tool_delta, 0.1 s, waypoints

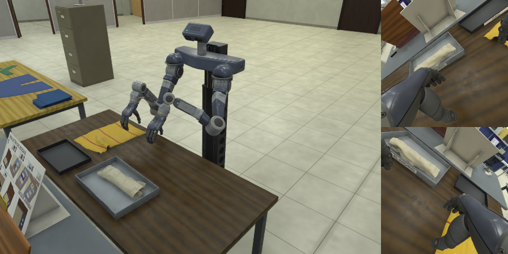R -365 849 1597, 11 99 2, -68 9 -73, 80, tips 15 -1 124, 21 94 125, 4 95 126, -12 95 122, -28 95 107. L -214 850 1453, 1 99 11, 68 -9 73, 80, tips 15 1 124, 21 -94 125, 4 -95 125, -12 -95 121, -28 -94 107. Base. Camera 990, -1 48 88, 100 1 0

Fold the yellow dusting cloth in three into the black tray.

R499500500500500500501t500500500i500500500l500501500 L501500500500500500499t500500500i500500500m500500500r500500500l500498500 B456388501
